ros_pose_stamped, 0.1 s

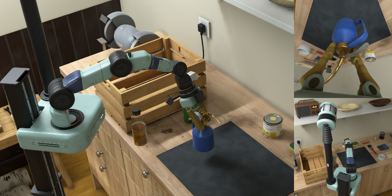R 498 169 176, 36 -10 -93, 27 96 0, 39. Camera 782 -1203 1254, -27 78 -56, 96 26 -11
pose: {position: {x: 0.4980, y: 0.1685, z: 0.1761}, orientation: {x: 0.134, y: 0.972, z: -0.026, w: 0.190}}
gripper: {position: 0.0387}

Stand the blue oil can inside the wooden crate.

pose: {position: {x: 0.4903, y: 0.1736, z: 0.1850}, orientation: {x: 0.122, y: 0.974, z: -0.024, w: 0.190}}
gripper: {position: 0.0290}
